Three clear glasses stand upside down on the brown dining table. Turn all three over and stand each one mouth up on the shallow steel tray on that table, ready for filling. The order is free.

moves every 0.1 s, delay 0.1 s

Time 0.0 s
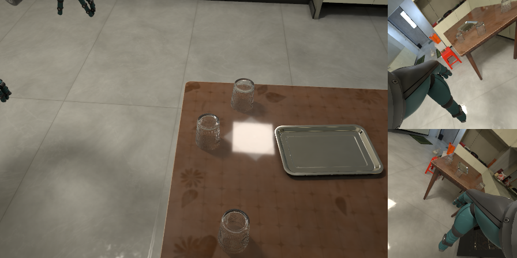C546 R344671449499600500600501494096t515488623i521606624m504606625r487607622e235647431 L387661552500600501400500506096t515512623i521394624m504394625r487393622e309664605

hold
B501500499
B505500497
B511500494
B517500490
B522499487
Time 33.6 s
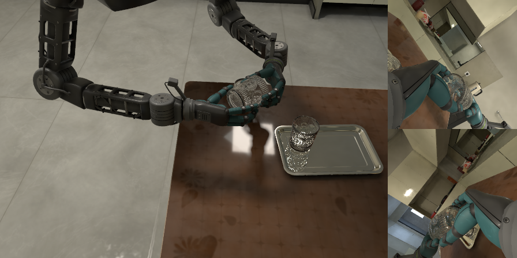C546 R529665435581500559559500419091t516494624i521600626m504600625r487600622e392666459 L544664446420500441441500580072t514495624i521409625m503408625r487415622e525670574

R473500485491496506500 L527499509506501489500
R478501492487494508500 L530498504508501486500
R492504507485493509500 L531498499508502486500
R505507521485493509500 L531499498508502486500
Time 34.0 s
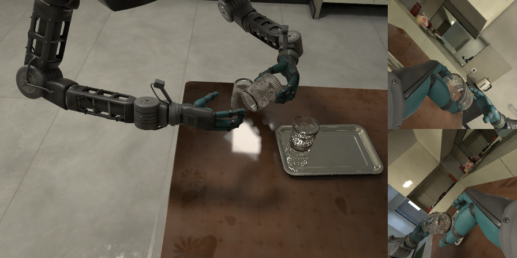C546 R520666432576516563564494423091t516494624i521600626m504600625r487600622e385662453 L554664449420518443442502581072t515495624i520409625m503408625r487415622e535666576

R510506526485493509500 L531500497508502485500
R511505525485493510500 L530499496508502485500
R512505524485493510500 L529499495508501485500
R512505525485493510500 L529500496509501485500t503471497r500501500
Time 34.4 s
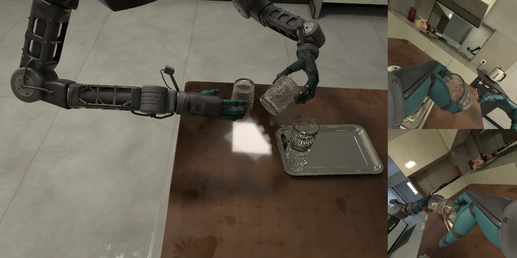C546 R523670443565540564573487433091t516494624i521600626m504600625r487600622e385658445 L567665448425542449445504584072t515495624i520409625m503408625r487415622e549661573

R512506525485493509500 L530500496509501485500
R512505524485493509500 L530499496508502485500
R512505524485494510500 L529499495508502485500
R512505525485494510500 L528500495508502485500
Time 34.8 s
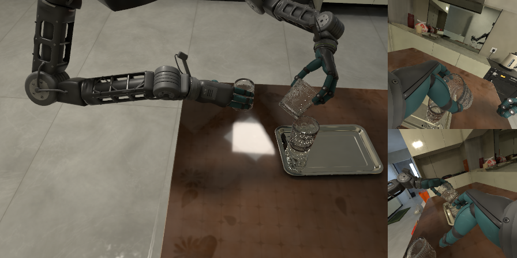C546 R528673453552562559582484445091t516494624i521600626m504600625r487600622e393662447 L581666447436564458448504585072t515495625i520409625m503408625r487415622e560654569

R512506526485493509500 L529500496508501485500
R512506525485493509500 L529500496508501485500
R512506525485493510500 L528500495508502485500
R512506526485493510500 L528500495509502485500
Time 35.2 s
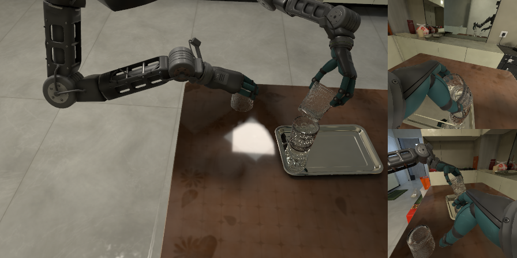C546 R532676464537580547589484457091t516494624i521600626m504600625r487600622e403665448 L594667446451582469451504587072t515495625i520409625m503408625r487415622e567647563

R512506526485493509500 L529500495509502485500
R512506527485493509500 L529500495508501485500
R512507527485493510500 L528501495508501485500
R511507527485493510500 L528501495508502485500
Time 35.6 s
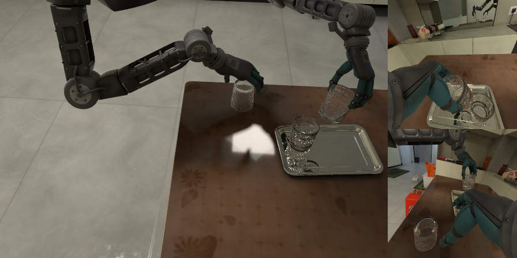C546 R536680475521593530595488470091t516494624i521600626m504600625r487600622e417667449 L607668444470594482454503589072t515495625i521408625m503408625r487415622e573641556

R511507527485493509500 L528500495508502485500
R510506526486493509500 L526500495508502485500
R507506524488494508500 L524501496507501487500
R505505519490496506500 L519501497505501489500
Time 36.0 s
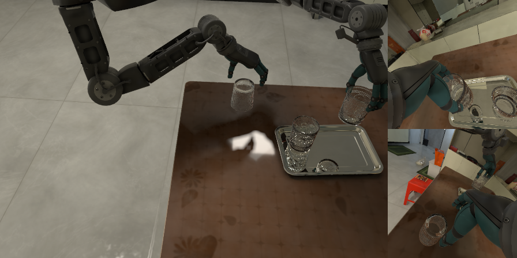C546 R540683487504600508598497483091t516494624i521600626m504600625r487600622e435666453 L621669443492600496457500590071t516495625i521408625m504408625r487415622e576635547

R503504513493497505500 L513500498504501492500
R502502508496498503500 L507500498t501471497m501510499r500502500
L503500499501500498500
L501499500500500499500
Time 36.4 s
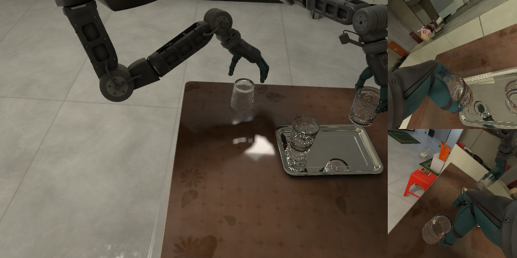C546 R541684491500600500599500486091t516494624i521600626m504600625r487600622e440665455 L625670442500600500458500591072t516495625i521409625m504409625r487415622e577633545

hold
Lt500471497r501500500
hold
hold
